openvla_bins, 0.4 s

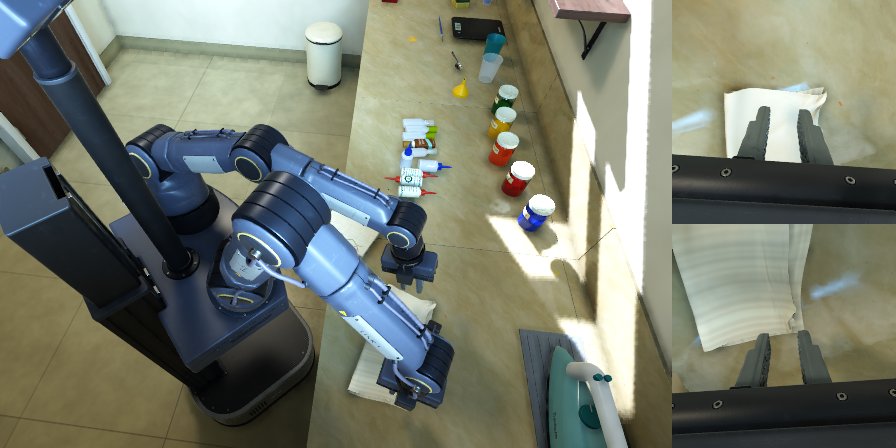R 131 332 750, -2 57 82, 93 32 -20, 26. L 176 142 879, 21 63 75, 90 17 -39, 26. Camera 1706, 2 -57 -82

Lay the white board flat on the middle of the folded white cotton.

133 103 133 127 128 129 139 109 98 129 134 118 135 60
